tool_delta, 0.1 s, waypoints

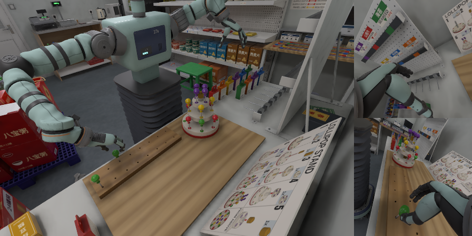R -272 457 435, -3 96 28, 100 1 9, 40, tips 13 13 105, 18 66 105, 3 65 106. L 233 220 803, 0 100 0, -96 0 28, 81, tips 13 10 103, 18 -89 104, 3 -90 105. Base. Camera 577, -4 61 79, 100 7 0

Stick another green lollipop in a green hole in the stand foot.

R499498502501500501499t500500500 L499499500500500500500 B500500500
